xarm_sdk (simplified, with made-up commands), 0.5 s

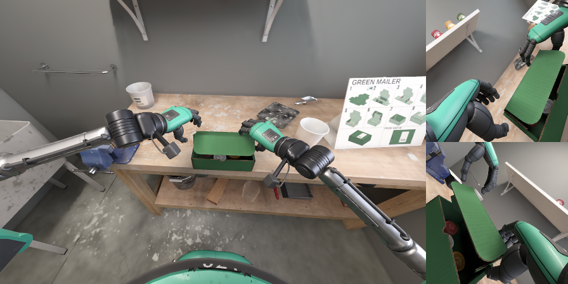R 475 -97 136, 60 17 -78, 53 64 55, 54, tips 15 12 124, 21 81 126, 4 82 125, -12 82 122, -27 84 109. L 459 105 178, 40 -14 -90, -75 51 -41, 54, tips 14 -13 124, 21 -81 126, 4 -81 125, -13 -82 122, -27 -83 110. Base. Head 4 43. Camera 105 6 501, 69 5 -72, 7 -100 0
right.set_servo_cartesian([474.5, -96.8, 136.3, 144.8, 16.9, 128.7])
right.set_gripper_position(482)
right.move_thumb(14.7, 11.9, 124.4)
right.move_index(21.2, 81.3, 125.5)
right.move_middle(3.9, 81.6, 125.5)
right.move_ring(-12.0, 82.3, 121.9)
right.move_little(-27.5, 84.3, 109.0)
left.set_servo_cartesian([458.6, 105.4, 177.7, -155.4, 5.9, -121.7])
left.set_gripper_position(475)
left.move_thumb(14.5, -12.5, 124.0)
left.move_index(20.7, -81.1, 125.6)
left.move_middle(4.1, -81.2, 125.2)
left.move_ring(-12.7, -81.7, 122.0)
left.move_little(-27.1, -83.4, 109.6)
base.move(0.0, 0.0, 0.0)
head.move(3.9, 43.3)

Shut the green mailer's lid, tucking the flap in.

right.set_servo_cartesian([474.6, -95.8, 137.0, 144.9, 17.0, 128.8])
right.set_gripper_position(472)
right.move_thumb(15.6, 12.5, 124.4)
right.move_index(21.5, 80.0, 126.3)
right.move_middle(3.8, 80.9, 125.4)
right.move_ring(-12.0, 82.2, 121.8)
right.move_little(-27.3, 84.0, 109.0)
left.set_servo_cartesian([445.4, 45.4, 182.4, -165.8, 0.4, -111.5])
left.set_gripper_position(477)
left.move_thumb(14.6, -12.4, 124.0)
left.move_index(20.7, -81.3, 125.6)
left.move_middle(4.1, -81.3, 125.1)
left.move_ring(-12.7, -81.9, 122.0)
left.move_little(-27.1, -83.6, 109.6)
base.move(0.0, 0.1, 0.0)
